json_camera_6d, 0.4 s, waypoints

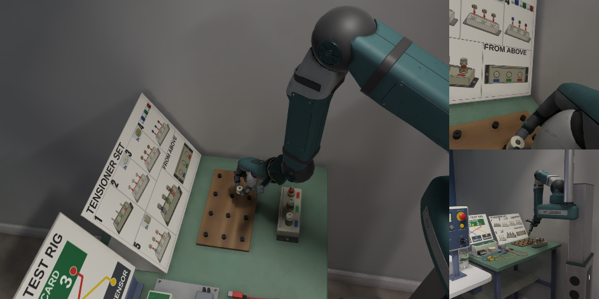R 45 109 1062, -28 70 66, -48 -69 54, 4, tips 16 34 124, 15 61 125, 7 44 66. Camera 1824, -6 -66 -75
{"arm": {"position": [0.045, 0.109, 1.062], "rotation": [-0.832, 0.166, -0.529, -0.480, -0.694, 0.537], "gripper": 0.004, "thumb": [0.016, 0.034, 0.124], "index": [0.015, 0.061, 0.125], "middle": [0.007, 0.044, 0.066]}}

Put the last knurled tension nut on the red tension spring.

{"arm": {"position": [0.142, 0.086, 1.051], "rotation": [-0.895, 0.071, -0.441, -0.342, -0.745, 0.573], "gripper": 0.000, "thumb": [0.017, 0.044, 0.121], "index": [0.017, 0.052, 0.123], "middle": [0.007, 0.045, 0.063]}}
